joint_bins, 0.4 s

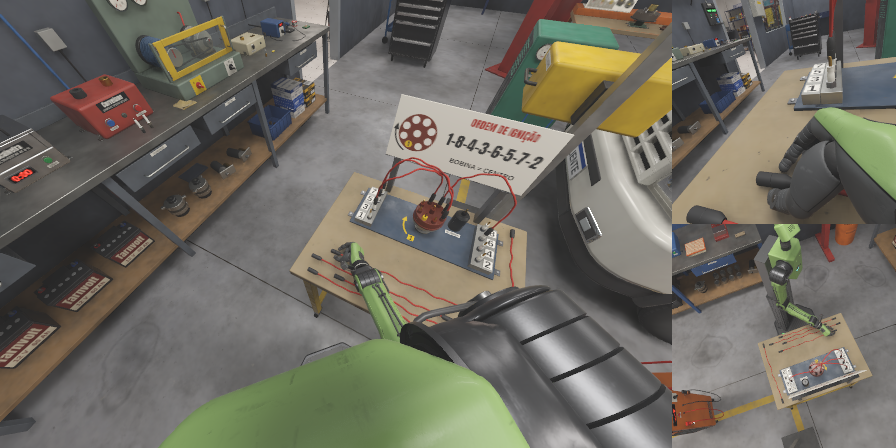R joints -8 2 80 -16 62, 489 -155 15, 50 50 -71, 71 -70 0, 12, tips 15 28 124, 16 66 125, 6 44 74, -10 40 66. Torso joints 876. Base. Head -18 56. Camera 118 -22 799, 53 -17 -83, -31 -95 0

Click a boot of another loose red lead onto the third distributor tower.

128 128 128 128 128 8 128 131 128 128 123 128 128 128 128 128 128 128 128 128 128 128 128 128
